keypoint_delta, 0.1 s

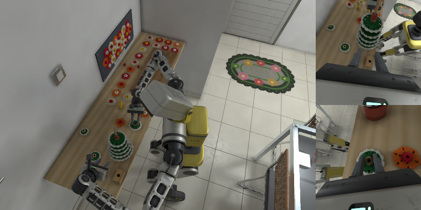R -119 1258 714, -5 71 -71, -100 -1 7, 27. L -241 1034 356, 20 71 68, 96 0 -29, 37. Base. Camera 1288, 2 82 57, 100 -3 0

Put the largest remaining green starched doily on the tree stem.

R500501500495500500504500500 L500500500500500500500500500 B500500500
